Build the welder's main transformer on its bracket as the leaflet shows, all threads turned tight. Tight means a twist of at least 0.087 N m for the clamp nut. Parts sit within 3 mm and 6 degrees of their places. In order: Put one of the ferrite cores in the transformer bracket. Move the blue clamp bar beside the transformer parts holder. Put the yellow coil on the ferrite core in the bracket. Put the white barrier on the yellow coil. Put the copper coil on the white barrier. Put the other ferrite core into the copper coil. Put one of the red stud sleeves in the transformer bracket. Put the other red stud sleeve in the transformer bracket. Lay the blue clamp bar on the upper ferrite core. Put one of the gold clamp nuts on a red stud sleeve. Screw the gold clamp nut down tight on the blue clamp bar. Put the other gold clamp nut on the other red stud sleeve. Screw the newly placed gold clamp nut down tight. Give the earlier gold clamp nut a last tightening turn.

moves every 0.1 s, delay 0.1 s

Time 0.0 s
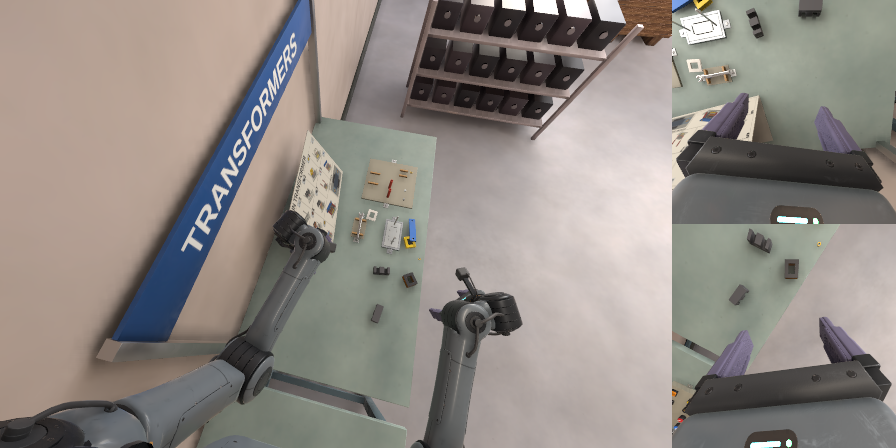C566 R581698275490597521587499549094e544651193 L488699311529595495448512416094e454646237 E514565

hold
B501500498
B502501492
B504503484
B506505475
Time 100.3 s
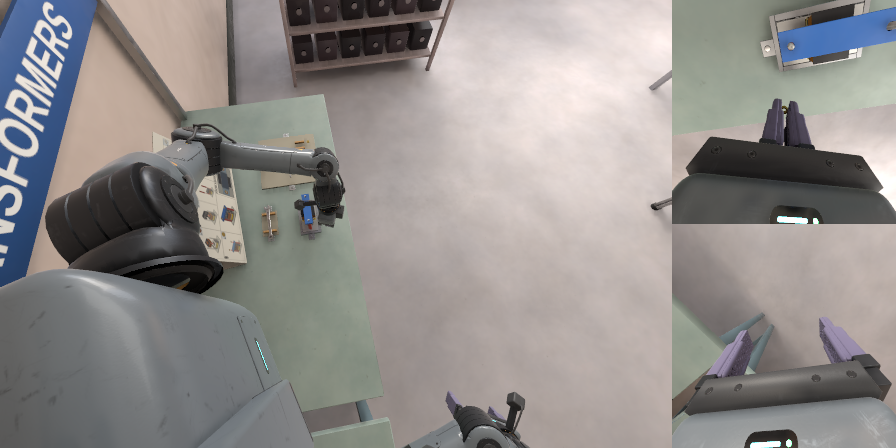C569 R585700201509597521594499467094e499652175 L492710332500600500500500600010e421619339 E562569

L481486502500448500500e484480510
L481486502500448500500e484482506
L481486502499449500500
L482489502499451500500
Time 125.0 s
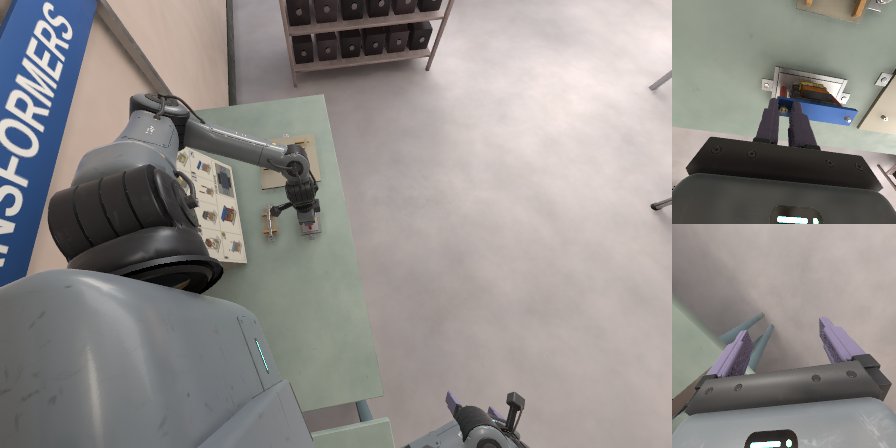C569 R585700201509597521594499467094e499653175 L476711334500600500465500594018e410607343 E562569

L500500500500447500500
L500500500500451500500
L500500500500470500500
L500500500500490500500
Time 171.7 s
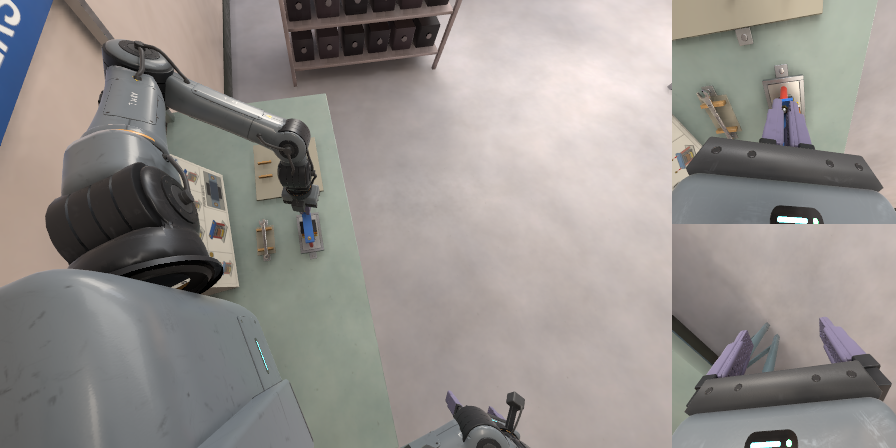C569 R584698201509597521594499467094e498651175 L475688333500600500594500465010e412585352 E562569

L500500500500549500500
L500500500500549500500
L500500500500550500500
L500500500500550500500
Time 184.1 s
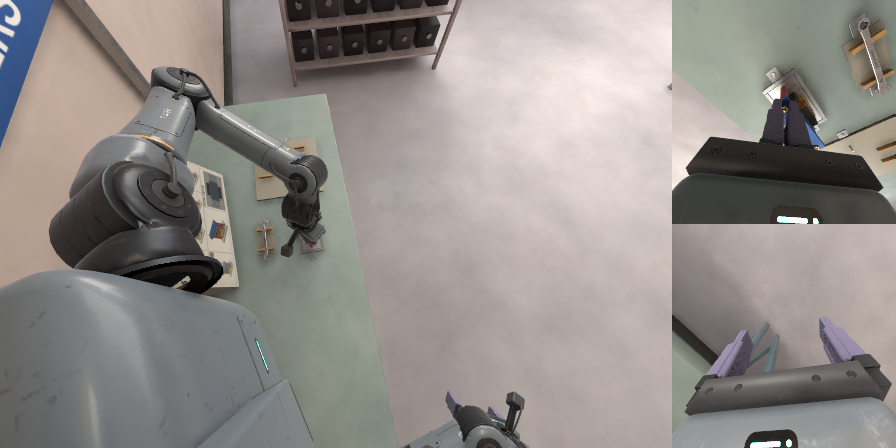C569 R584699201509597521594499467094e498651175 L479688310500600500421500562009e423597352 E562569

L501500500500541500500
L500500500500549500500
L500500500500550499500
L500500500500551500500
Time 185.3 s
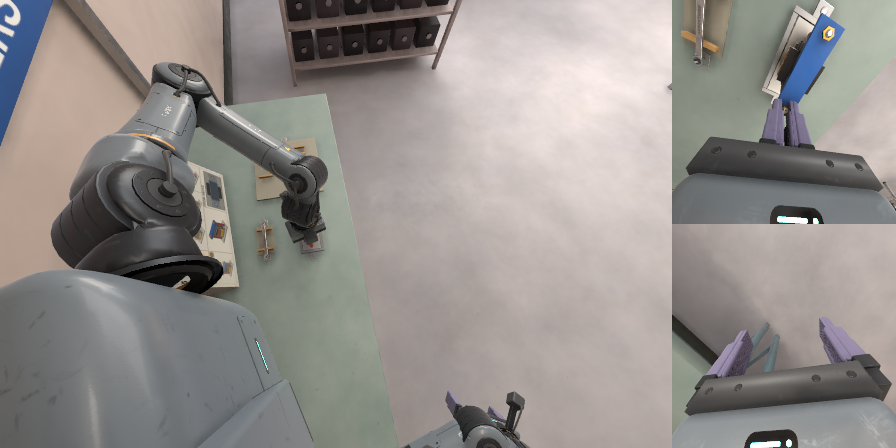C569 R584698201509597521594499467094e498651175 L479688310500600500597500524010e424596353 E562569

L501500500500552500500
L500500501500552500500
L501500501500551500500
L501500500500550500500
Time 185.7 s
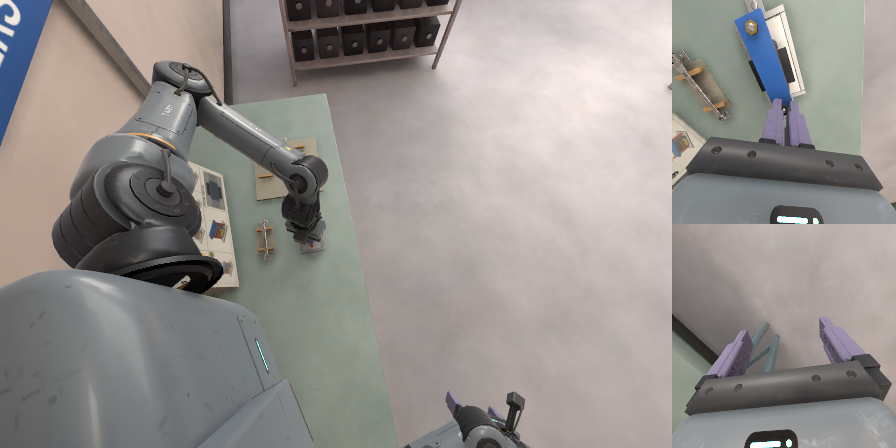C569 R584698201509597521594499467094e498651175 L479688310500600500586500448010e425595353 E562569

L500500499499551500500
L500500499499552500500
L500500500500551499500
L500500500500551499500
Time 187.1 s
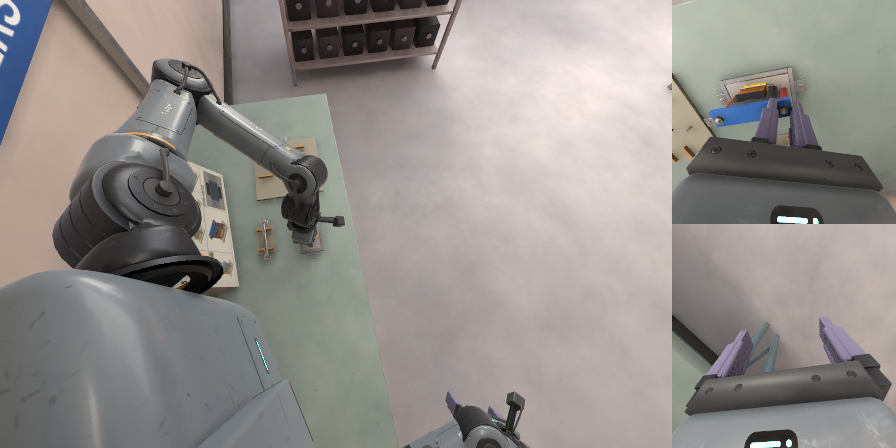C569 R584698201509597521594499467094e498651175 L479688310500600500479500402022e425594353 E562569

hold
L500497500
L500492500
L500484501500500500538
L500475501
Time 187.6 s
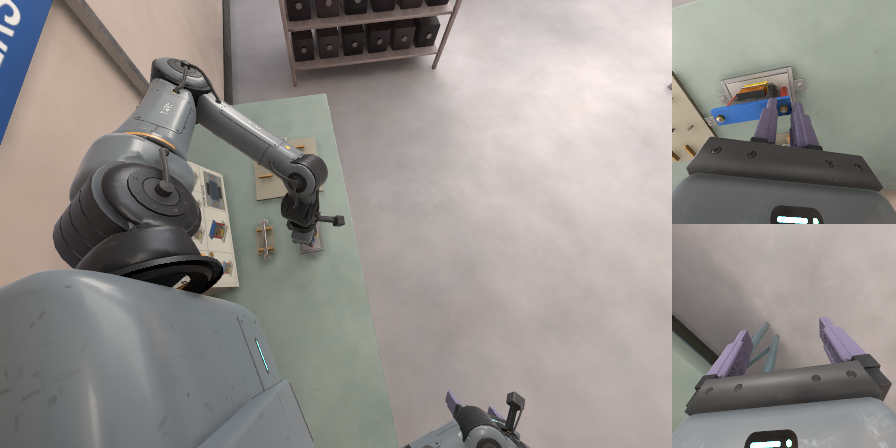C569 R584698201509597521594499467094e498651175 L479685310500600500479500402022e424593354 E562569

L500475500
L500481500e504489504
L500489500
hold
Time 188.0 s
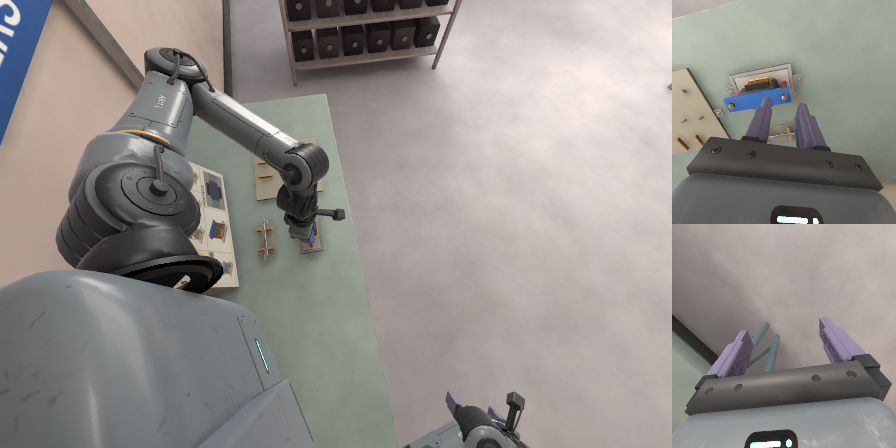C569 R584698201509597521594499467094e498651175 L479676310500600500479500402049e425588355 E562569

hold
hold
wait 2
R500498500e500498500 L500498500
R500492500e500492500 L500492500e501492500
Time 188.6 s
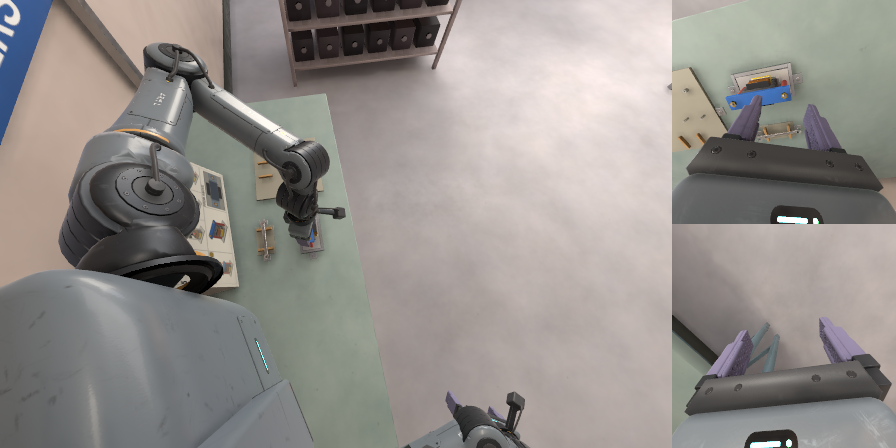C569 R584698201509597521594499467094e498651175 L479675310500600500479500402060e425588355 E562569

R500484500e500484500 L500484500e501485500
R500478500e501480498 L500478500e500480500
R500474500e502480493 L500474500e500477501
R500477500e501481496 L500477500e501479500
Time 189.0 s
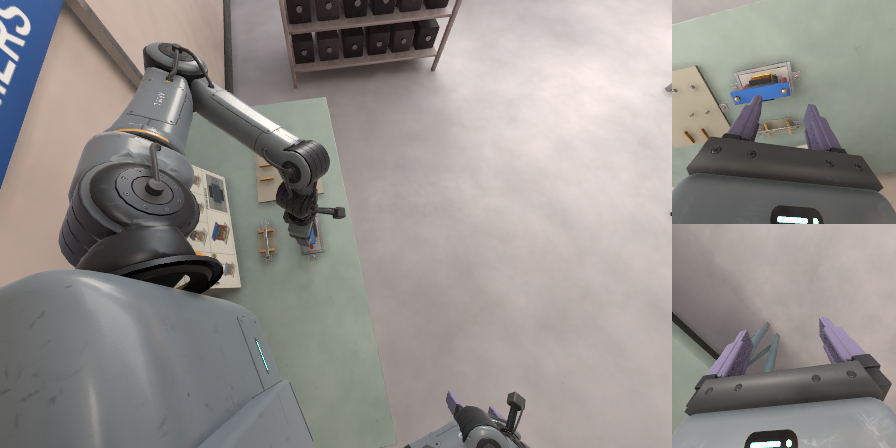C569 R585694202509597521594498466094e500647174 L481671312500600500479500402060e428583358 E562569

R500480500e500481499 L500480500e501481500
R500481500e500481500 L500481500e500481500
R500482500e500480502 L500482500e500481500
R500482500e499479503 L500483500e500481500
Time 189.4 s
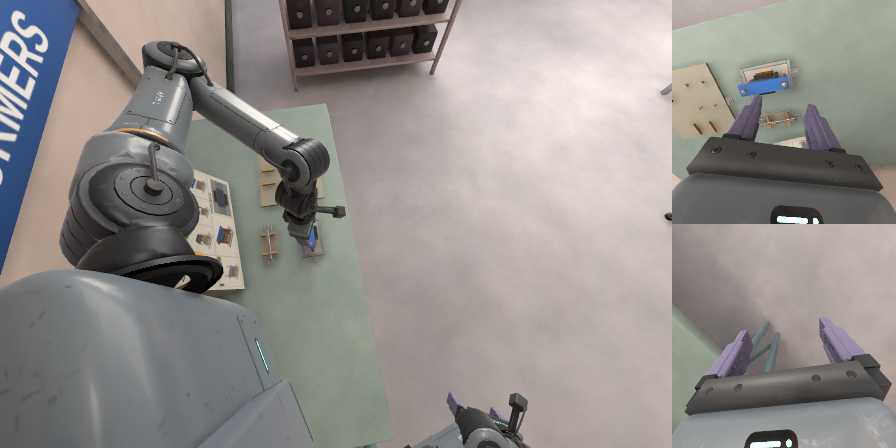C569 R584694202509597521594499467094e499648173 L479671311500600500480500402060e425584356 E562569

R500485500e498479508 L500485500e500482499
R500492500e498485508 L500492500e500489499
hold
hold
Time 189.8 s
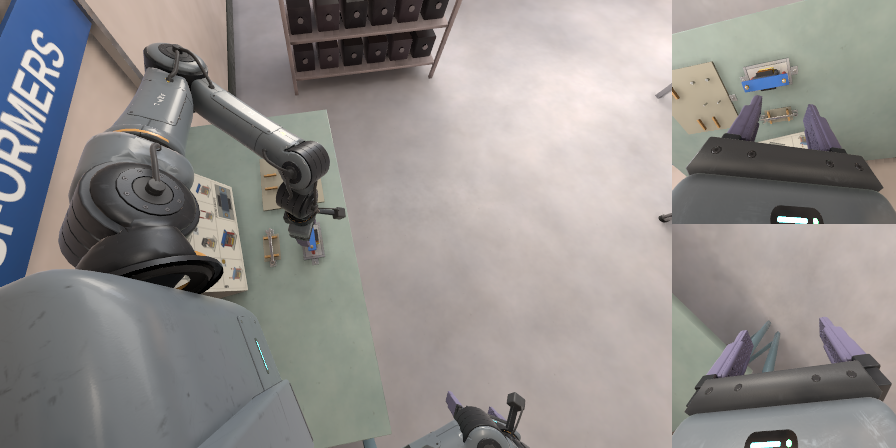C569 R584698204509597521594499467094e498650178 L479675312500600500480500402060e425588358 E562569

hold
hold
hold
R500500500
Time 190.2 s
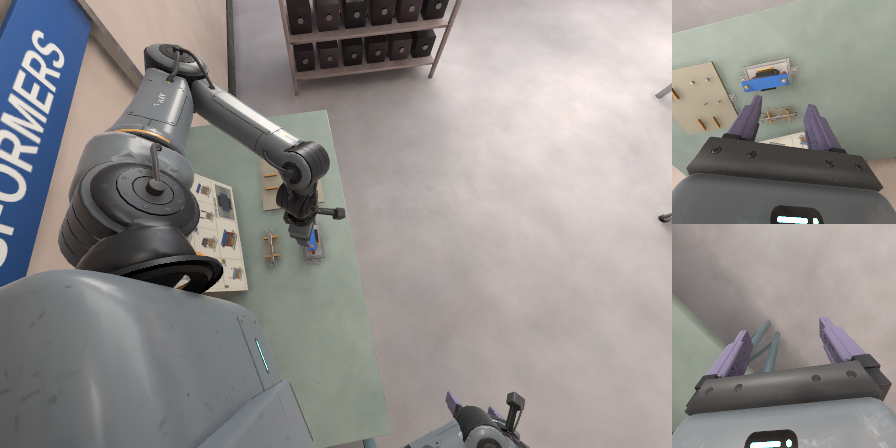C569 R584698204509597521594499467094e498651177 L479675312500600500480500402060e425588358 E562569

hold
hold
hold
hold
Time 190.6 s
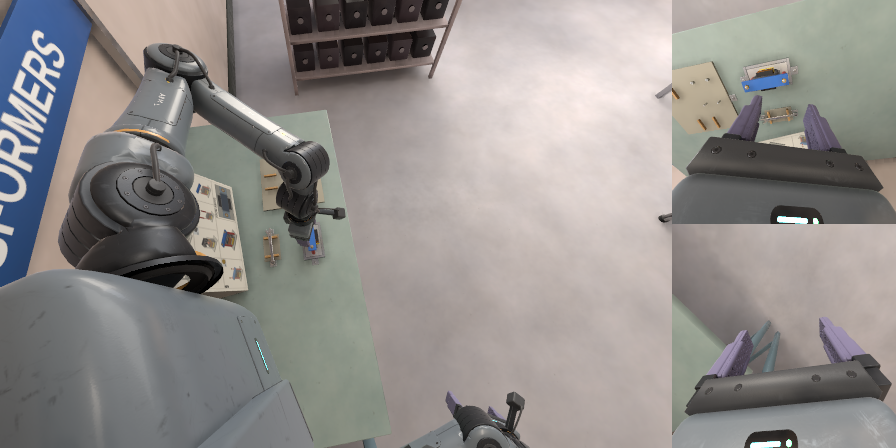C569 R584698204509597521594499467094e498651177 L479675312500600500480500402060e425588358 E562569

hold
hold
hold
hold
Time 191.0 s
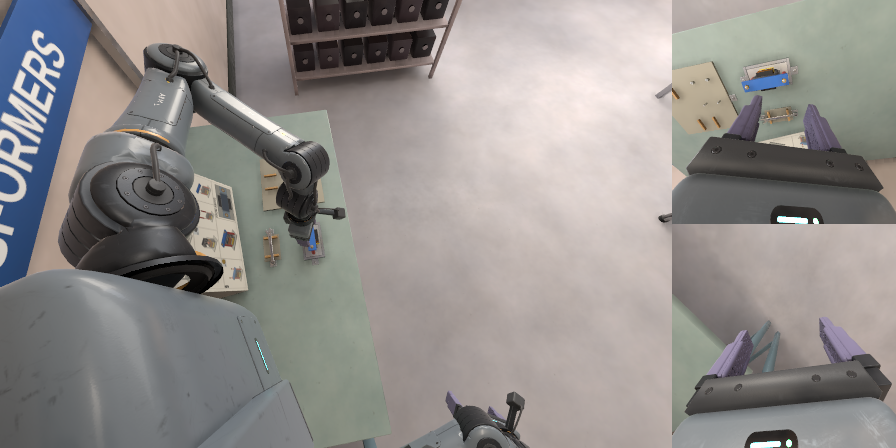C569 R584698204509597521594499467094e498651177 L479675312500600500480500402060e425588358 E562569

done
